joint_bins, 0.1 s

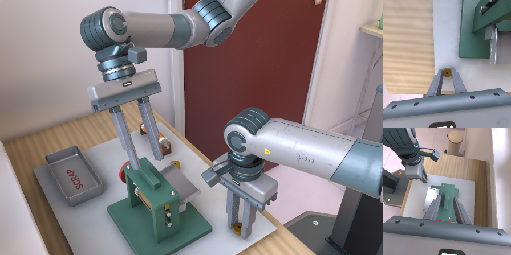R joints 34 21 -24 84 59 -96 115, 635 -156 961, -1 48 -88, 100 3 0, 40. L joints 41 10 -80 82 42 -83 82, 489 -27 789, 0 0 -100, 20 -98 0, 27. Torso joints 918. Base. Camera 853 365 1428, -43 -69 -58, -84 53 -1

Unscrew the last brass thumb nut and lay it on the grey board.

127 127 128 125 127 131 125 67 128 128 128 128 128 128 128 79 128 128 128 128
